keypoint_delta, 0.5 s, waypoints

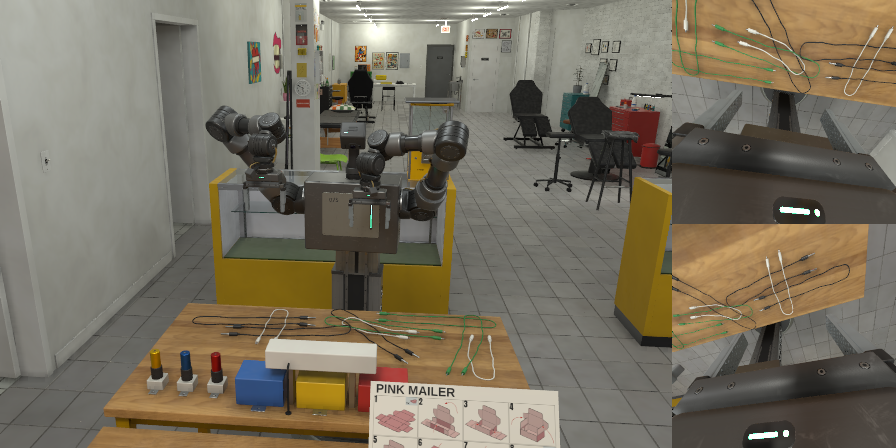R -235 497 1792, 0 100 0, -99 0 17, 110. L 114 560 1810, 0 100 0, -99 0 17, 110. Base. Camera 943, 0 30 96, 100 0 0

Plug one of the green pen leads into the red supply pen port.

R498500502499500499499501499 L497500500501501499501500499 B500500541
